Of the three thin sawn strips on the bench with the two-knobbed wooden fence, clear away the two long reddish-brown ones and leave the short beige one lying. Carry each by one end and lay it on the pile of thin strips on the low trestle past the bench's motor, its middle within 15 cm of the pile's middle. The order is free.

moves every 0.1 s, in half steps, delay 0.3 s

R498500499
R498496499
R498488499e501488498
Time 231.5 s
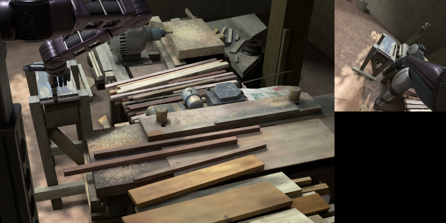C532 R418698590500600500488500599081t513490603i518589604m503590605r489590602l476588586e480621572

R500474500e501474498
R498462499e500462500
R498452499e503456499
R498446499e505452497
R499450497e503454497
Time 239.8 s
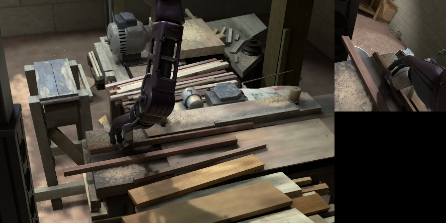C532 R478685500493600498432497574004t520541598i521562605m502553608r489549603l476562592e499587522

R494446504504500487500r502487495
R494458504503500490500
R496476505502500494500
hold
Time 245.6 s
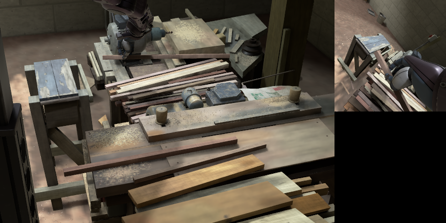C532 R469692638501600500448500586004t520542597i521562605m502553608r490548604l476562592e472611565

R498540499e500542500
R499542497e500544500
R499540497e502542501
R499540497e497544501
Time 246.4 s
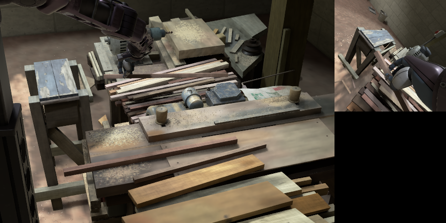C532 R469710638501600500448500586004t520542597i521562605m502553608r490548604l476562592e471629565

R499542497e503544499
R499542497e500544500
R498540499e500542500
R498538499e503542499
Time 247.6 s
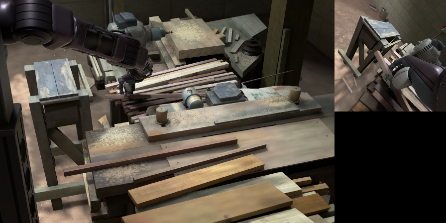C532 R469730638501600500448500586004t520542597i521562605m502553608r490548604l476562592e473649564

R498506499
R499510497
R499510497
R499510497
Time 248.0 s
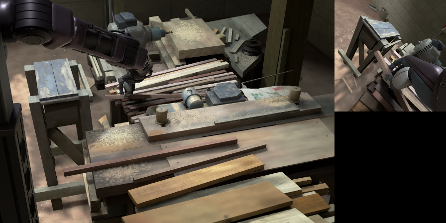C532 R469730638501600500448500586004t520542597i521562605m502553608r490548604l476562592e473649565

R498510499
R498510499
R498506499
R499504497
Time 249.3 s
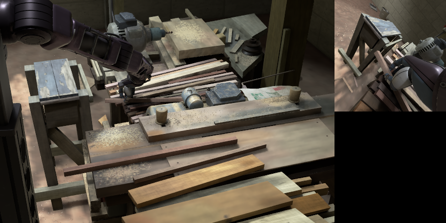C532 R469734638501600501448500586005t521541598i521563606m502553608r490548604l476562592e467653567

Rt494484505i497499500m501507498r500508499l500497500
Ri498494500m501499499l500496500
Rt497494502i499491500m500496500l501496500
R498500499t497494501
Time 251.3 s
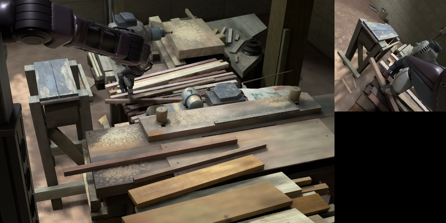C532 R468725639502600500448500586033t513517605i518561606m503562605r490562603l477563592e476646564

R498476499e499476502
R498464499e497466501
R497454497e501456498
R499442497e507448498
R499440497e507446498
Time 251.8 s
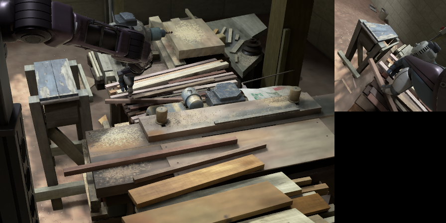C532 R468723639501600500448500586033t513517605i518561606m503562605r490562603l477563592e476644564

R498442499e504448499
R498450499e500452500
R498456499e497458501
R499456497e498458499
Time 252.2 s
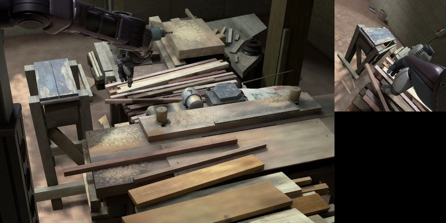C532 R468713639502600500448500586033t513517605i518561606m503562605r490562603l477563592e477634563

R499454497e498456499
R499452497e500454500
R496452499e500456500
R498452499e500456500
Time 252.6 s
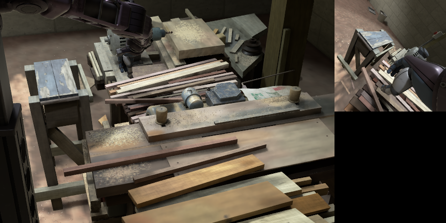C532 R468704639502600500448500586033t513517605i518561606m503562605r490562603l477563592e477625564

R499452497e500456500
R499454497e498456499
R499454497e497456501
R496452499e497454501
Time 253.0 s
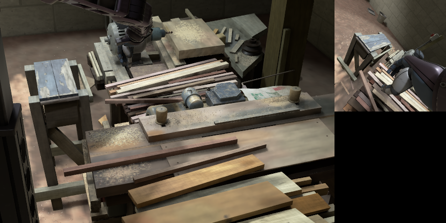C532 R468694639501600500448500586033t513517605i518561606m503562605r490562603l477563592e478615563

R498454499e495456503
R498464499e491464503
R499478497e491478501
hold
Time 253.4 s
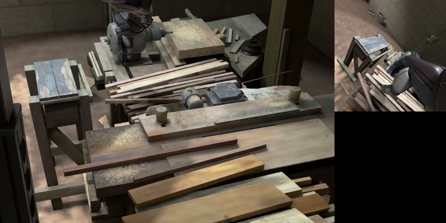C532 R468685639501600500448501586033t513517605i518561606m503562605r490562603l477563592e477606563

hold
hold
hold
hold
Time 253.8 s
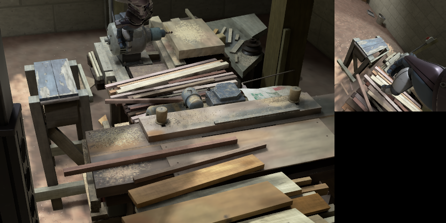C532 R468680638501600500448500586033t513517605i518561606m503562605r490562603l477563592e476601564

R497490484
R496482467
R496474442
R493468424
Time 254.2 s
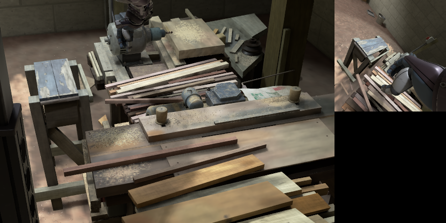C532 R468680638502600500448500586033t513517605i518561606m503562605r490562603l477563592e476601564

R491464406
R487462393
R483464385499498502500
R479468384
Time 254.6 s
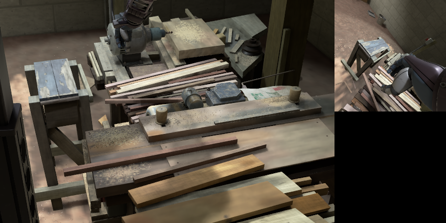C532 R468675627502600501449501586033t513517605i518561606m503562605r490562603l477563592e487594556

R478474381497496503500
R475480384497494503500
R475486395
R476492406499494502500
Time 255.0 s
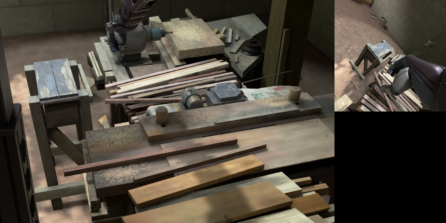C532 R465669605502600501448500585033t513517605i518561606m503562605r490562603l477563592e498581543

R477496415
R477498415497496501500
R479498415499496502500
R481498410499494502500
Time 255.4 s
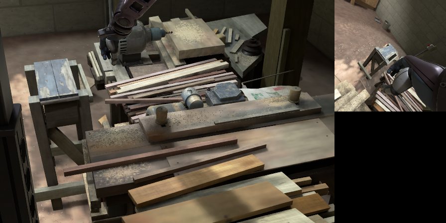C532 R461666584501600500445500583033t513517605i518561606m503562605r490562603l477563592e502573533

R481500399499494502500
R482500389499494502500
R486500384499494504500
R489498385499494504500
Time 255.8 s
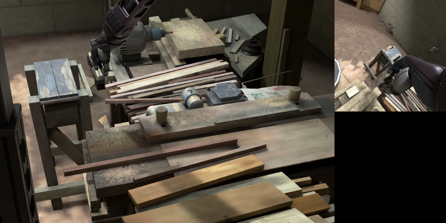C532 R457666567500600500442500582033t513517605i518561606m503562605r490562603l477563592e503567530

R494498384499494502500
R498500384499494502500
R503500383497494501500
R508500385497494501500
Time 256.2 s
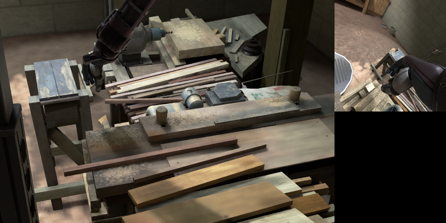C532 R454666543498600500439499579033t513517605i518561606m503562605r490562603l477563592e503564528

R513500384499494502500
R513502382499494502500
R513504382499494502500
R513512391497494501500
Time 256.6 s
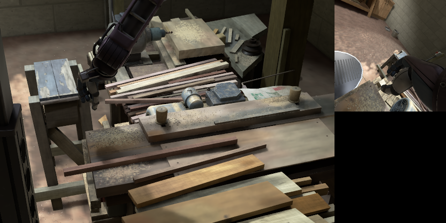C532 R455666520497600499436499577033t513517605i518561606m503562605r490562603l477563592e503567526

R509522402
R506532418
R503538434500498500500
R501540452
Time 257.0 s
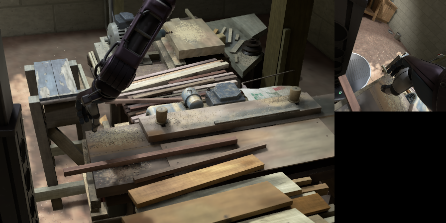C532 R458667497495600499433497575033t513517605i518561606m503562605r490562603l477563592e503575521

R500536468
R497524482
R497514491
R499506497
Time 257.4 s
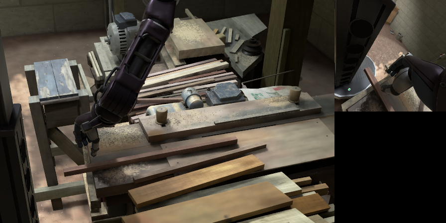C532 R458675484495600499433497574033t513517605i518561606m503562605r490562603l477563592e500586513

hold
hold
hold
hold
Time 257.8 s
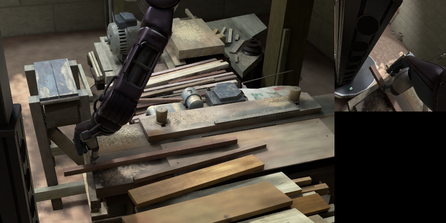C532 R458678482495600499433497574033t513517605i518561606m503562605r490562603l477563592e499590511

hold
R497500503
R496500505
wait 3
R497510501
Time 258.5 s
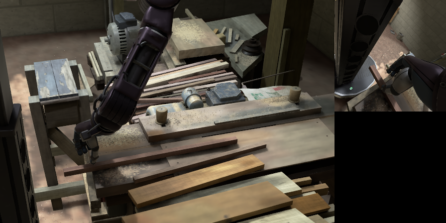C532 R458678483495600499433498574033t513517605i518561606m503562605r490562603l477563592e499590511

R496520501
R496530501
R497532501
R497526501
R499516502
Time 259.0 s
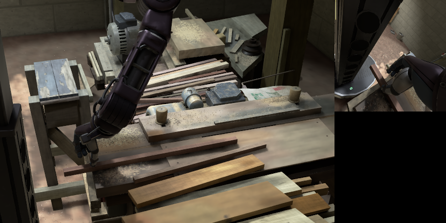C532 R458681483495600499433497574033t513517605i518561606m503562605r490562603l477563592e498591511

hold
hold
hold
Rt501507500i500494500m500494500r500494500
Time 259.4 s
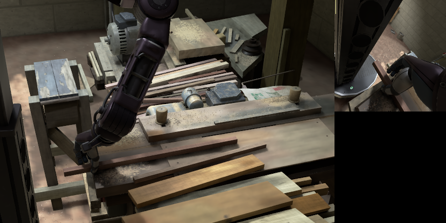C532 R458685483495600499433497574033t513517605i518561606m503562605r490562603l477563592e497595510

Rt502522498i500489499m500491501r499491501
Rt504531491i500484496m500491501r499491501
Rt505533485i500485495m500491500r500490500
Rt505534479m500494499r500491499
Rt504532477m500491497
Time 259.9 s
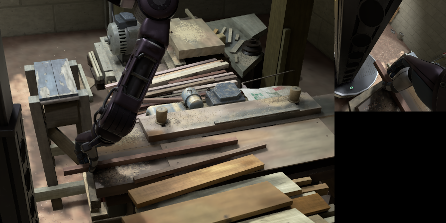C532 R458685483495600499433497574016t514527605i518556606m503555606r489556603l477563592e497595510

Rt502532476r501493497
Rt501531475i498480494r501492496
Rt500530474r501492497
hold
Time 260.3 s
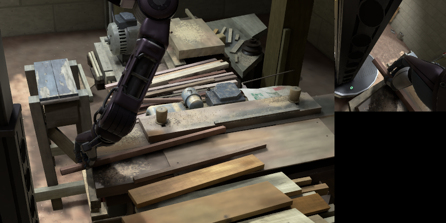C532 R458685483495600499433497574008t517537601i520560606m503555608r489551604l477563592e497595510

hold
R497488501501500496500
R497474501502500492500
R496456501504500489500
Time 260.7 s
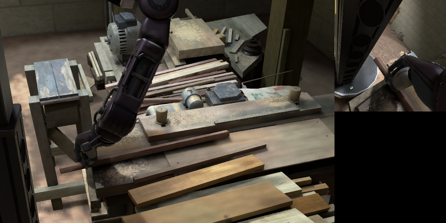C532 R458685483495600499433497574007t518539599i519562606m502555608r488551604l477563592e497595510

R495446503504500487500
R494446504504500487500
R496458507504500489500
R496476505
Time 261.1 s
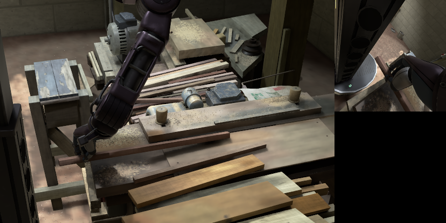C532 R458679483500600500433500574007t518539599i519562606m502556608r488551604l477563592e498592510

hold
hold
hold
R498480514
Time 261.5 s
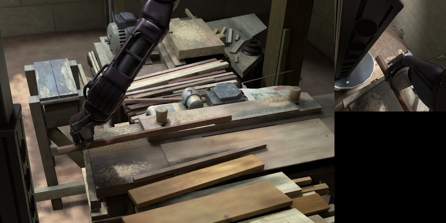C532 R458672484506600502433503574007t518540599i519562607m502556608r488551604l477563592e500587511

R498460527
R496448549
R491450571
R486464594
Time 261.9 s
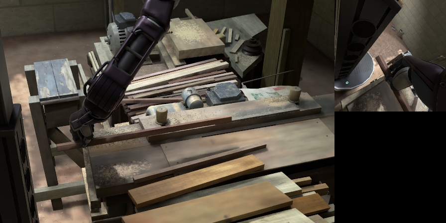C532 R458670485506600502433503574007t518540598i519562607m502556608r488551604l477563592e500586512

R484480606
R483494615501502498500
R483500616501504498500
R481502616500508500500
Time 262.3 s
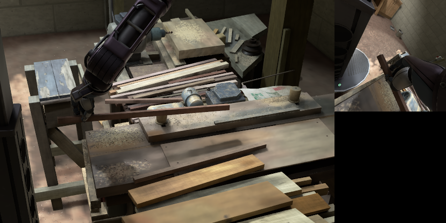C532 R456662500506600502433503574007t518540598i519563607m502556608r488551604l476563592e503574520

R481500616502508501500
R482500618502508501500
R485502617503508499500
R487502618501510498500
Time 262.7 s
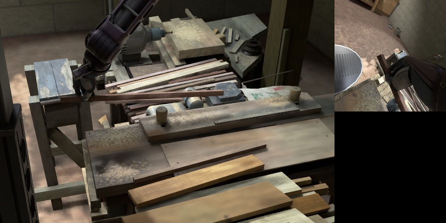C532 R454662523507600501435503576007t518540598i519563607m502556608r488551604l476563592e503566526

R489502616501510498500
R492502615501510498500
R494502614503510499500
R497502617502510501500
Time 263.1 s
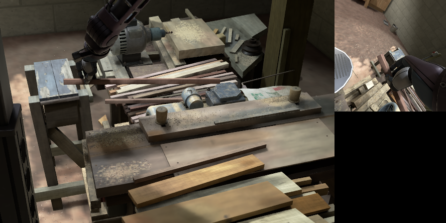C532 R452662546507600501440503580007t518540598i519563607m502556608r488552604l476563592e503564528

R502502616500510500500
R504502617501510498500
R506502618501508498500
R509502614503508499500
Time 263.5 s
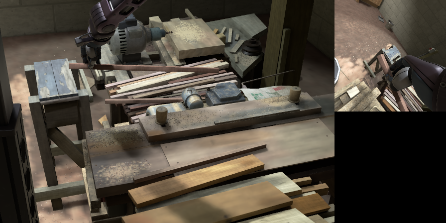C532 R451663569507600501445503583007t518540598i519563607m502556608r488552604l476563592e503568530

R513500616502508501500
R515502614501508498500
R515502614501506498500e474538553
R516506613501504498500
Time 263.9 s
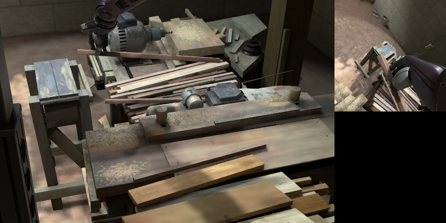C532 R454663593507600501450503587007t518540598i519563607m502556608r488551604l476563592e501578533

R518508613
R516516611
R514522610
R512532599
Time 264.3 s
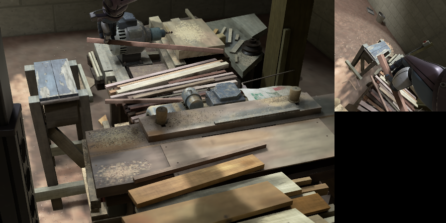C532 R457665616507600500453503588007t518540598i519563607m502556608r488552604l476563592e496586544

R511538590
R507542574
R507544557
R504540539
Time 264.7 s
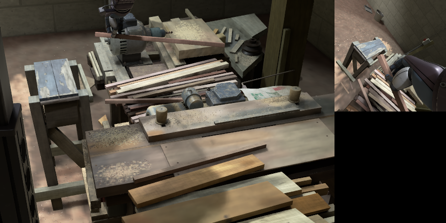C532 R460670637507600500453503588007t518540598i519563607m502556608r488552604l476563592e485594557

R503532524
R501520511
hold
hold
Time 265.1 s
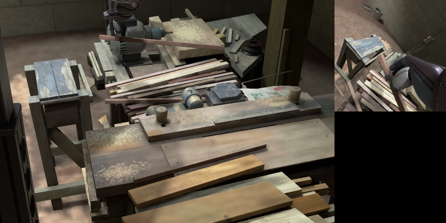C532 R462678648506600500453503588007t518540598i519563607m502556608r488552604l476563592e471602568

hold
hold
hold
R499498496
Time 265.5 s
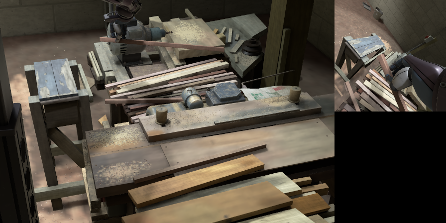C532 R462680649507600501453503588007t518540598i519563607m502556608r488552604l476563592e466604571

hold
R499498496
hold
hold
hold
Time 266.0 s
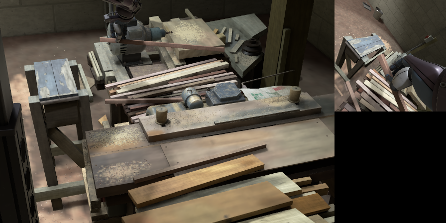C532 R462680649507600501453503588007t518540598i519563607m502556608r488552604l476563592e466604570

R499500497
R499506497e503508499
R497518497e503520499
R498532499e502534501
R498544499e497544501
R498552499e492552504
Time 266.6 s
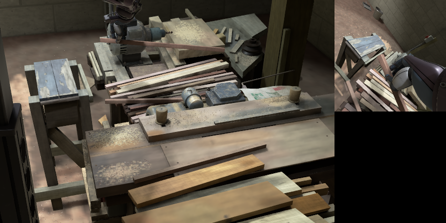C532 R462680648507600501453503588007t518540598i519563607m502556608r488552604l476563592e466605570

R498556499e486554504
R499550497e493550502
R499544497e498546499
R499538497e503542499
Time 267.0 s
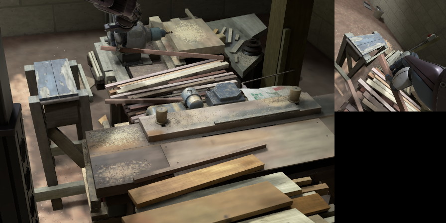C532 R462689649507600501453503588007t518540598i519563607m502556608r488552604l476563592e466613570

R498540499e499542502
R498540499e502542501
R498542499e500546500
R501542498e500546500
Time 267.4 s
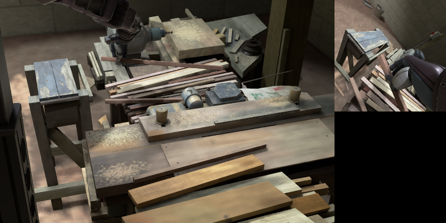C532 R462699648507600501453503588007t518540598i519563607m502556608r488552604l476563592e465623571

R499544497e498546499
R498540499e503542499
R498542499e502544501
R500542500e502546501
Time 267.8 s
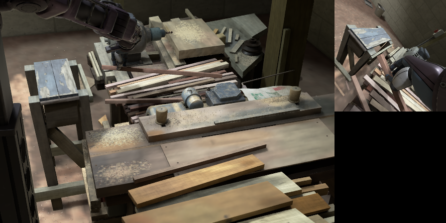C532 R462708648507600501453503588007t518540598i519563607m502556608r488552604l476563592e465632571

R499546497e500548500
R499544497e500546500
R499542497e500546500
R498536499e504542499
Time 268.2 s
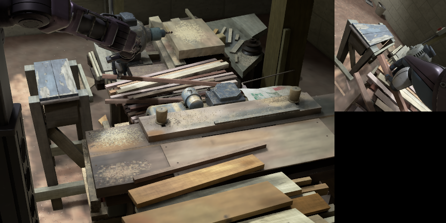C532 R462717648507600501453503588007t518540598i519563607m502556608r488552604l476563592e465641571

R498528499e514536496
R501516498e511524497
Re504510499
hold
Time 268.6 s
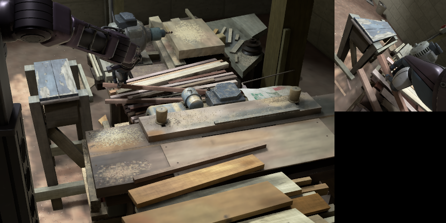C532 R462726648507600501453503588007t518540598i519563607m502556608r488551604l476563592e465650571

hold
hold
R498500499
R498504499
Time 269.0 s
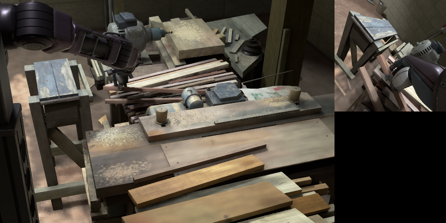C532 R462728648507600501453503588007t518540598i519563607m502556608r488551604l476563592e467652570

R498508499
R499510497
R499510497
R499510497
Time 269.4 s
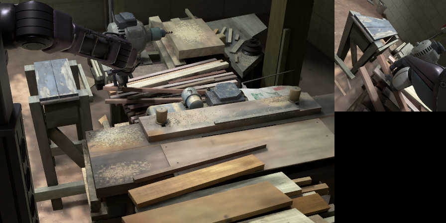C532 R462728649507600501453503588007t518540598i519563607m502556608r488551604l476563592e466653570

R499510497
R499508497
R498506499
hold
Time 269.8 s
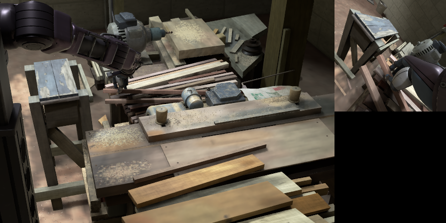C532 R462731648507600501453503588007t518540598i519563607m502556608r488551604l476563592e464654571

hold
R499500497
hold
hold
